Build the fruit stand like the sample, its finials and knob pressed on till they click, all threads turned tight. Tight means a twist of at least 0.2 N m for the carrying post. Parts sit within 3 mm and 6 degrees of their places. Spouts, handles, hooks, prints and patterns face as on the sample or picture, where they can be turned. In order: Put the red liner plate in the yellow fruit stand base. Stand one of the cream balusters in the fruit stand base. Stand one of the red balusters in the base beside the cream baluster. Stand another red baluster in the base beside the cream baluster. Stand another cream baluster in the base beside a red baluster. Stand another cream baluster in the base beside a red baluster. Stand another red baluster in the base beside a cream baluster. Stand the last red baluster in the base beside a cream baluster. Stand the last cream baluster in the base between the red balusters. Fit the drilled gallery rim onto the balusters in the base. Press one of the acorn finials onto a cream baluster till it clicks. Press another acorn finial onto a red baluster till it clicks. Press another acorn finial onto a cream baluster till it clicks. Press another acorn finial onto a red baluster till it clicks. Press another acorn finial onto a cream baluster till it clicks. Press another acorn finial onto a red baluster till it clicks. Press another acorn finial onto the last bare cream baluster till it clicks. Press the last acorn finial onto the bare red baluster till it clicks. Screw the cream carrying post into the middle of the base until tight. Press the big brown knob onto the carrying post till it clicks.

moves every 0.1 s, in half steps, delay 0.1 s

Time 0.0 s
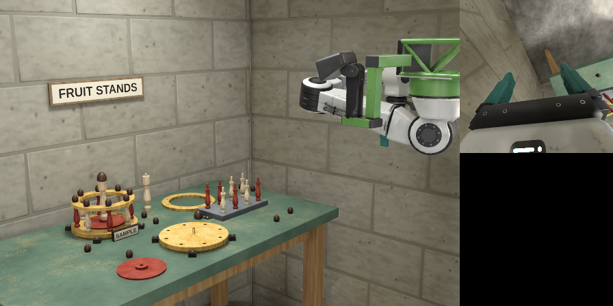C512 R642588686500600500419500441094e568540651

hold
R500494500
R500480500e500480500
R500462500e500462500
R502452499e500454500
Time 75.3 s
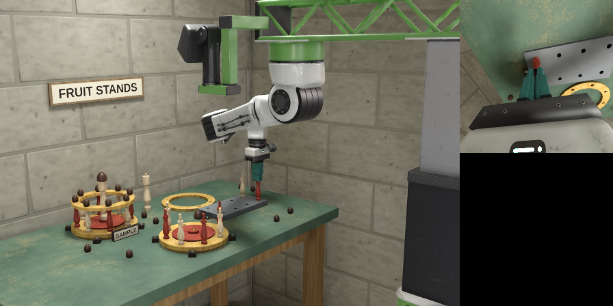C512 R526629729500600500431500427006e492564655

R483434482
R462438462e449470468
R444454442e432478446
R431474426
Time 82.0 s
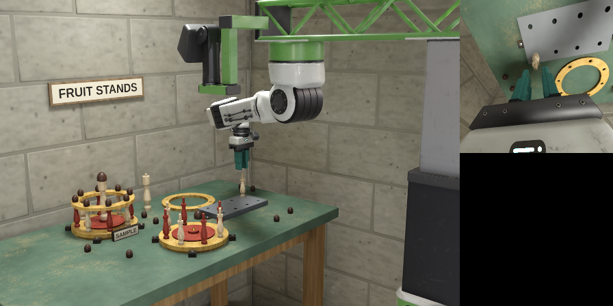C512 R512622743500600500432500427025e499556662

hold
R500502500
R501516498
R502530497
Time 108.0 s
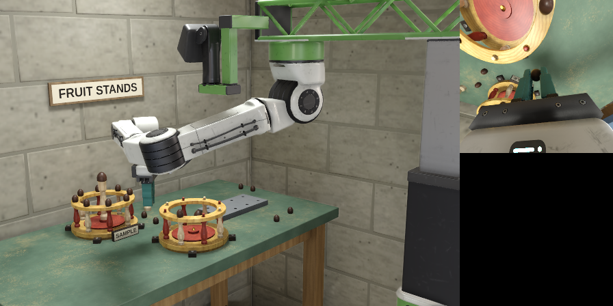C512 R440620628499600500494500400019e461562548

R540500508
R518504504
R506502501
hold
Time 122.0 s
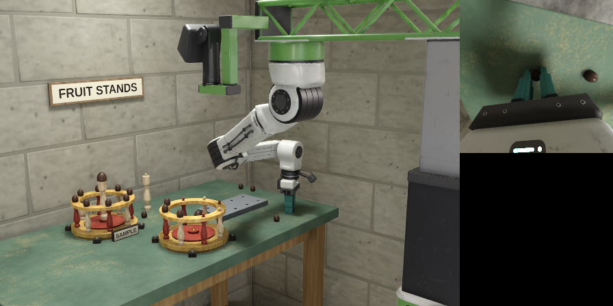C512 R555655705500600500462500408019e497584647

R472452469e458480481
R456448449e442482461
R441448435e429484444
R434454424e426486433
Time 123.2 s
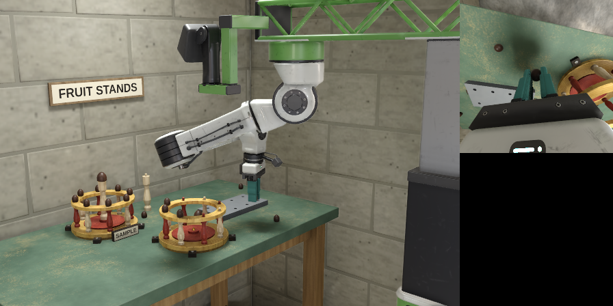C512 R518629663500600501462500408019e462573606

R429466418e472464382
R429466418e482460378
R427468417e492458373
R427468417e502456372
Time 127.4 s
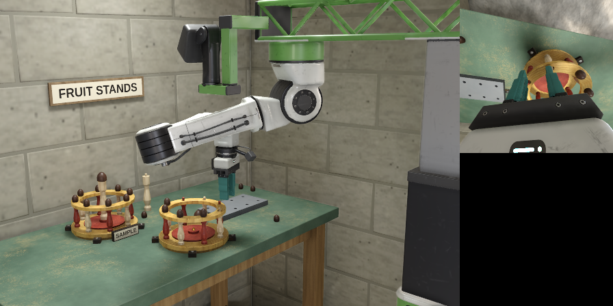C512 R500620641500600500461500408038e456561567

R572534578e510534624
R572534578500500500500e521536621
R573534576e529538612
R573534576e537534608
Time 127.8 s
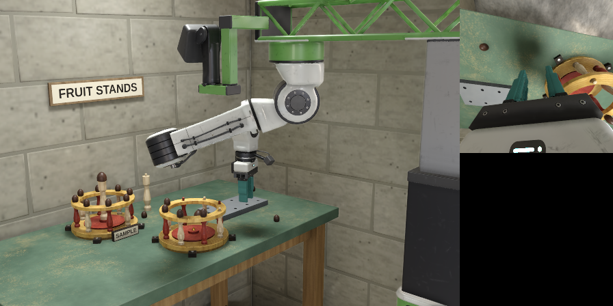C512 R515627657500600500461500408038e458569594

R571534575e542532599
R571538575e550530594
R569540574500502500500e554530588
R562544567e552526575
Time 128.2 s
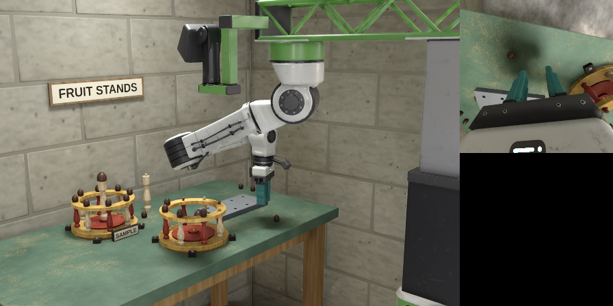C512 R530635673500600499461499408038e467576616

R552544553e545522556
R533538537
R518530521
R506518509
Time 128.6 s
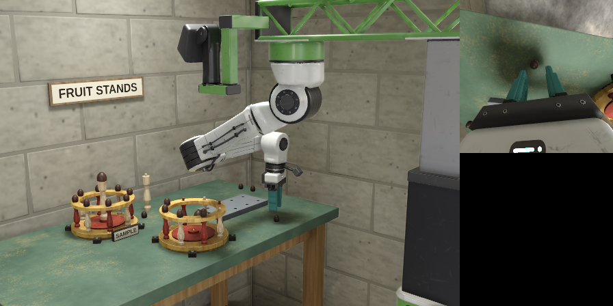C512 R540644683500600499460499408038e477581629

hold
hold
hold
R499514497
R500532496
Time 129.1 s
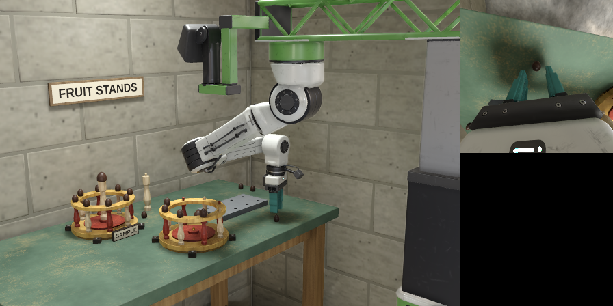C512 R540646684500600500460499408038e478582630

R502542497
R501540498502500501462
R500528500
R500512500
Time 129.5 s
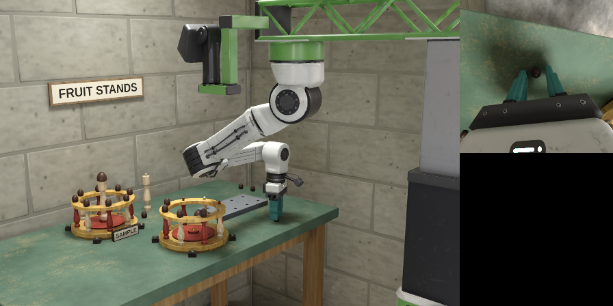C512 R541653683500600500460500408038e479586628

Re498496503
hold
hold
hold
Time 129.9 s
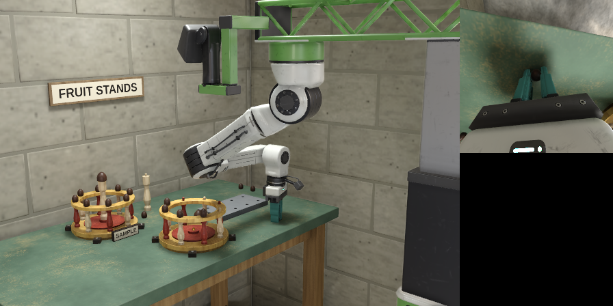C512 R540655683499600500460500408020e479586628

R500500500
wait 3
R498484496
R490468489
R475454475
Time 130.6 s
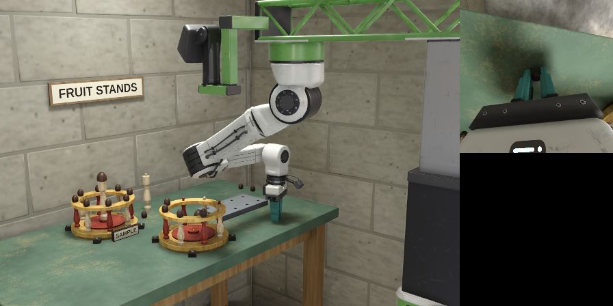C512 R540653682500600500460500408019e479586628

R460448459e457472459
R446444443e447466441
R440446434498500499500e446466428
R436448432e446466420
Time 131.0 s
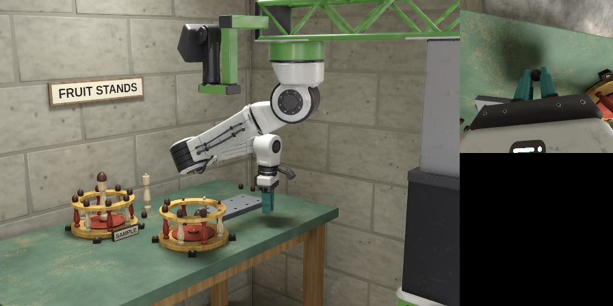C512 R531642673500600501460501408019e471581620

R435448431e451462416
R434450428e455460409
R434452428
R433452430
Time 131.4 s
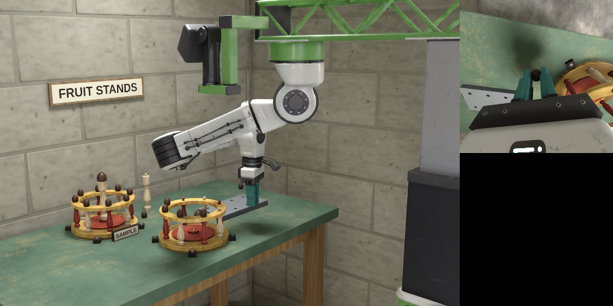C512 R517631658500600501460500408019e460573601

R433452430
R431456429e483450391
R433458430
R437466435
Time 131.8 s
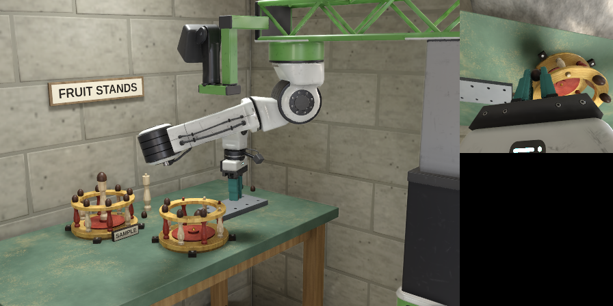C512 R503622643500600500460500408019e455564579

R445476440
R459494456
R476506474
R489508491
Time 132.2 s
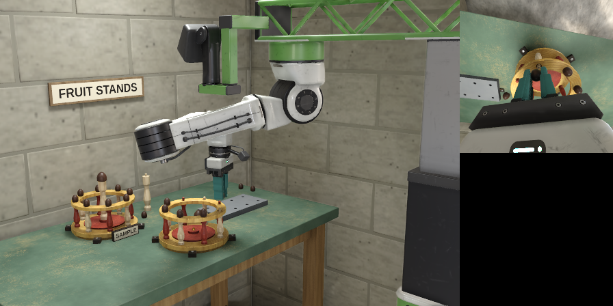C512 R492618632500600500460500408019e457557559

R497502498
hold
R500500500
R500502500
R499514502
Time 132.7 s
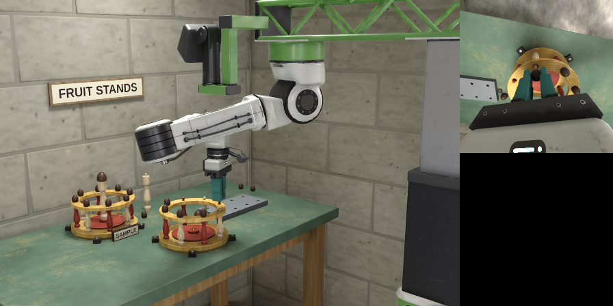C512 R491619631500600500460500408019e457558556

R501528503e501508503
R501534503e502512501
R502530501
R502528501
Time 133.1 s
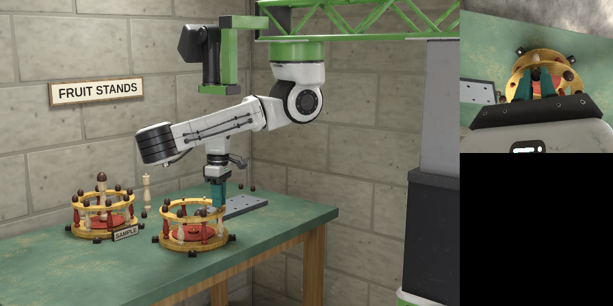C512 R491625632500600500460500408019e458559557

R500526500
R501524498
R501528498
R500530500
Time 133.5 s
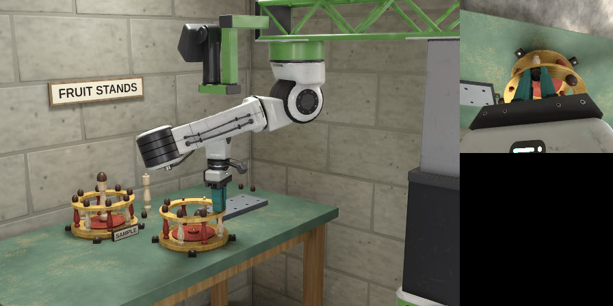C512 R492627632500600500460500408019e458562557

hold
hold
R500516500500500500511
R500504500500500500516
R500500500
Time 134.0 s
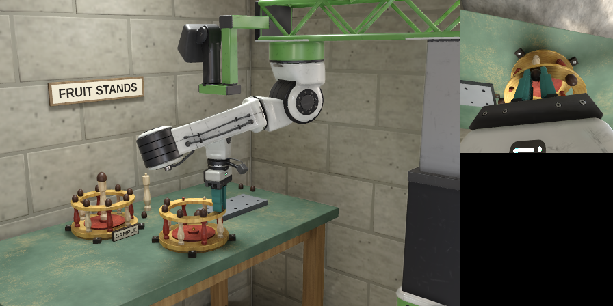C512 R492627632500600500460500408019e458562557

hold
hold
hold
hold
R501494498
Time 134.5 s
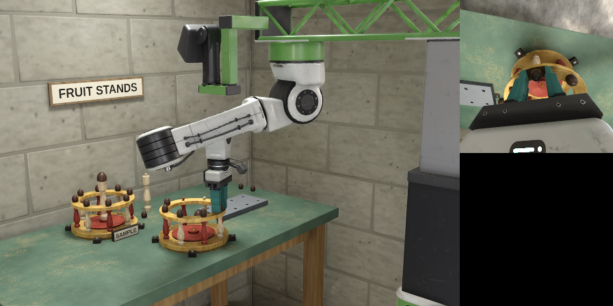C512 R492627632500600500460500408035e458562556

R501482498e500478500
R500466500e499460502
R500452500e499452502
R500448500e497454501
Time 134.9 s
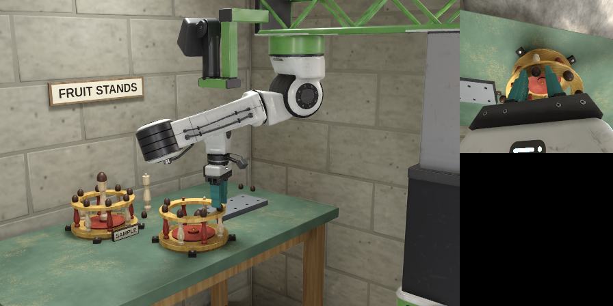C512 R492622632500600500460500408035e458558556

R500452500e500458500
R500458500e500460500
R500466500e502464501
R500480500e502474501
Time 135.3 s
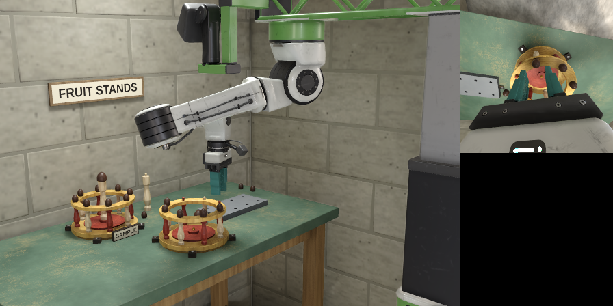C512 R492612632500600500460500408035e458548556

hold
hold
hold
hold
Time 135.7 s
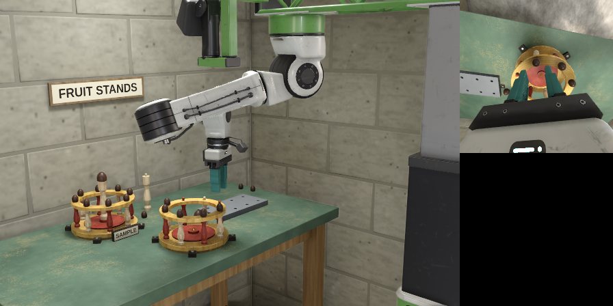C512 R492611632500600500460500408035e458545557

hold
B502496500
B507488500
B514478500
B521468500
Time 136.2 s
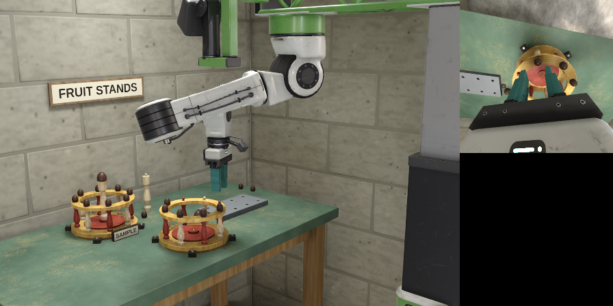C512 R492611634500600500460500408035e459545559

B526459500
B530452500
B532448501
B533447501
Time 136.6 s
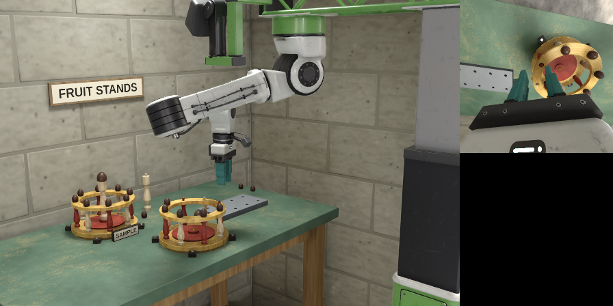C512 R496611654500600500460500408035e462545579

B533447500
B532450500
B529455500
B524462500
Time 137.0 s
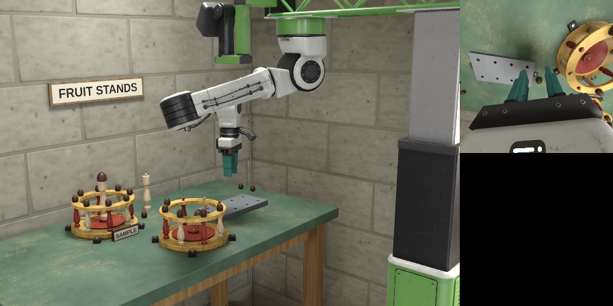C512 R501611680500600500460500408035e468545605

B518470500
B512480500
hold
hold
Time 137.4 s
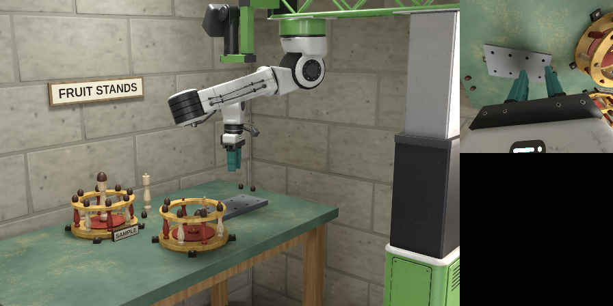C512 R504611696500600500460500408035e471545620

hold
hold
hold
hold
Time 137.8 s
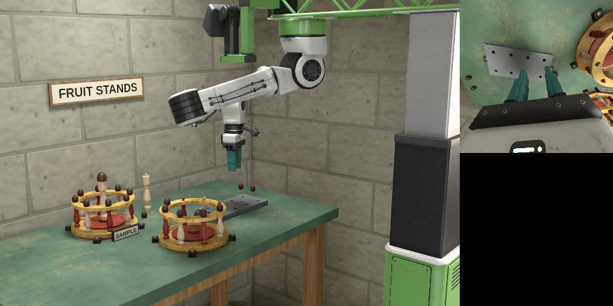C512 R504611696500600500460500408035e471545621

E500502
E500515
E500538
E500557
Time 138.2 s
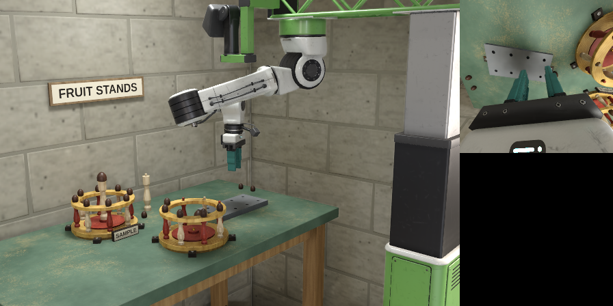C512 R504611696500600500460500408035e471545621

E500557
E500539
hold
hold
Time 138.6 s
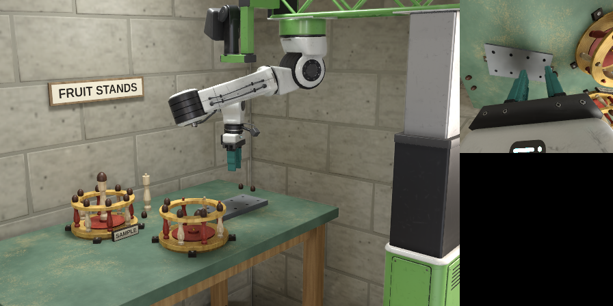C512 R504611696500600500460500408035e471545621

hold
hold
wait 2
R503492511500500500503
R506486528
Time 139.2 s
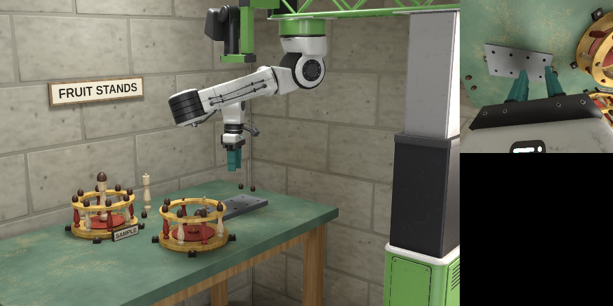C512 R504611696500600500460500408035e471545621

R512494552
R516508576
R523522592
R523530599e498526612
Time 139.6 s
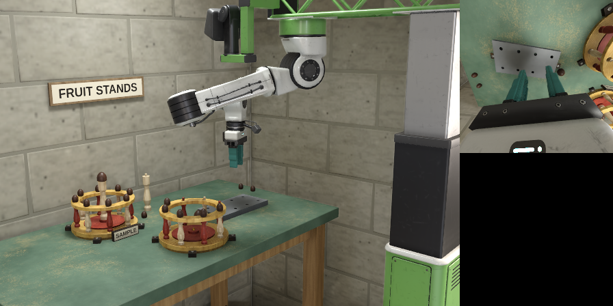C512 R506610706500600500460500408038e468547633

R523536599e507524610
R523538599e514524603
R523540599e522526601
R522540601e527524597
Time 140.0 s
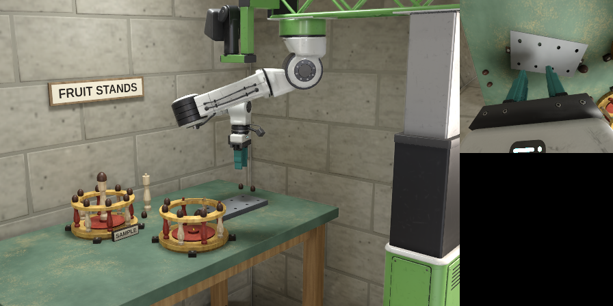C512 R511617727500600499460499408038e470553656

R523540599e532522593
R523540599e537520592
R523542599e541518589
R520542600e548516586
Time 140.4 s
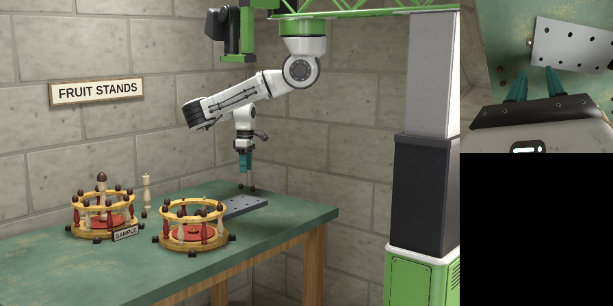C512 R516626748500600499461499408038e476557677

R520544597e552516582
R519548594e558514581
R518550584e557514571
R515548571
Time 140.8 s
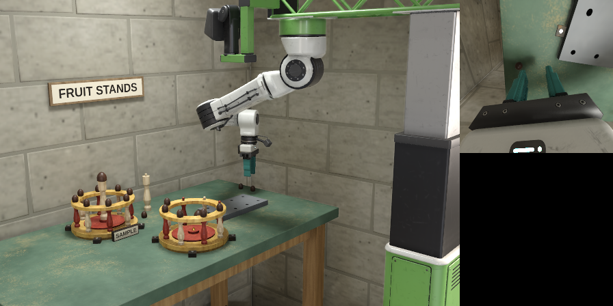C512 R520636769500600499460499408038e487561695

R510542549
R505532526
R501516510
R498504503
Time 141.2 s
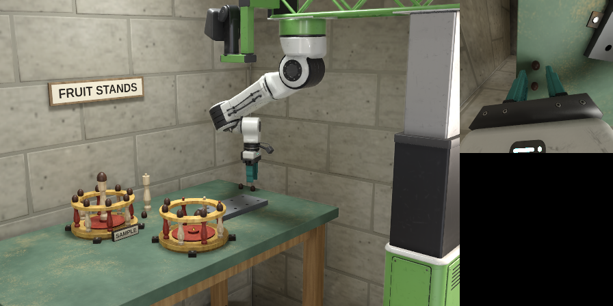C512 R523645779500600499460499408038e497564704

hold
hold
R502516497
R504532493
